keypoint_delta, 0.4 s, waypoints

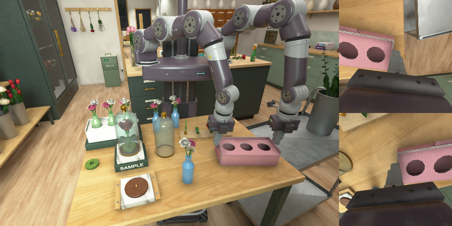R 196 456 605, -5 99 9, 100 5 -1, 0. L 450 453 601, 3 99 10, 100 -3 -2, 0. Base. Camera 535, -1 46 89, 100 2 0

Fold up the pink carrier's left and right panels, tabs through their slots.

R490495499503501500503500500 L511496500503499500494499500 B500500500
